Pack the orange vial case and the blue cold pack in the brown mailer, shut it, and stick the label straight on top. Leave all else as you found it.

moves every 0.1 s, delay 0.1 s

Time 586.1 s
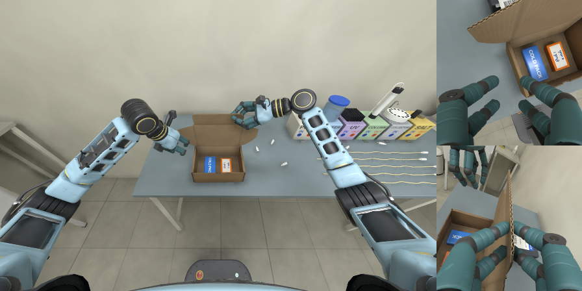C549 R516586360414543528501447585000t519495629i519508631m481505630r481491631e589593279 L461605341517592535594495466025t519521631i519479631m481479631r481521631e399588277 E500548

R500509487525499500500t500511494i500476486
R500509488525500500500
R501510489526500500500
R500511490526500500500
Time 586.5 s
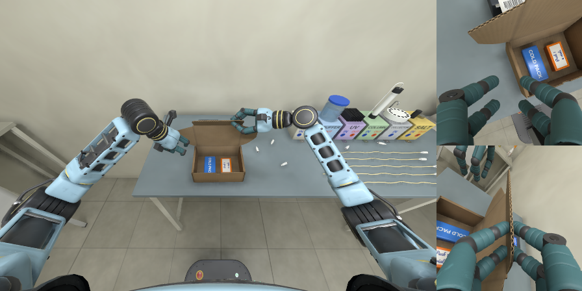C549 R516588356414533539501425566000t519495629i519508631m481505630r481492630e592599270 L461605341517592535594495466025t519521631i519479631m481479631r481521631e399588277 E500548

R500512491526500499500
R500512493525500499500
R500512494525500499500t500511495r500524487
R500512495525500500500
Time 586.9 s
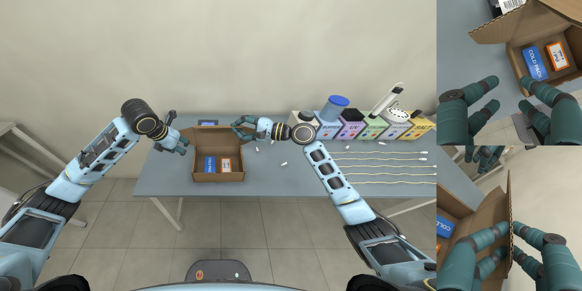C549 R516591354414521547500409541000t519495629i519508631m481505630r481492630e592605262 L461605341517592535594495466025t519521631i519479631m481479631r481521631e399588278 E500548

R500513496525500500500
R500513497525500500500 L500499500
R500513498525500499500 L499497501500501500500
R500513499525500499500 L499495502501504499500
